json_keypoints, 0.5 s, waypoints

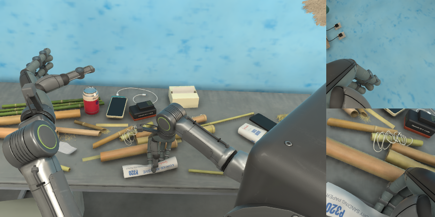R 637 -247 822, -20 29 -94, 77 -54 -33, 23, tips 18 35 147, 25 77 148, 5 76 147, -15 74 144, -33 76 130. L 702 3 1292, 24 -96 15, -97 -24 0, 114, tips 18 13 147, 25 -124 148, 5 -124 149, -15 -125 145, -33 -123 122. Camera 75 338 1641, 55 -61 -57, -71 -70 5
{"right": {"points": [661.5, -282.3, 934.5, 620.6, -235.5, 829.5, 654.1, -259.1, 815.0], "thumb": [18.3, 34.9, 147.4], "index": [25.3, 76.7, 148.3], "middle": [5.2, 75.5, 147.5], "ring": [-15.2, 74.1, 144.3], "little": [-32.9, 76.4, 130.3]}, "left": {"points": [673.5, 117.8, 1273.7, 637.2, -13.6, 1291.5, 767.4, 19.0, 1291.6], "thumb": [17.9, 12.6, 147.0], "index": [25.1, -124.1, 148.4], "middle": [4.7, -124.5, 149.1], "ring": [-14.9, -125.3, 144.7], "little": [-33.4, -123.0, 122.4]}}

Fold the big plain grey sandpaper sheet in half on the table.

{"right": {"points": [641.6, -267.9, 932.7, 617.0, -233.7, 818.0, 654.3, -258.9, 811.5], "thumb": [17.9, 36.5, 147.5], "index": [24.8, 77.4, 148.9], "middle": [5.2, 78.0, 148.9], "ring": [-15.2, 75.1, 145.2], "little": [-32.9, 77.4, 129.9]}, "left": {"points": [674.0, 117.7, 1273.3, 637.6, -13.7, 1291.1, 767.8, 18.9, 1291.3]}}
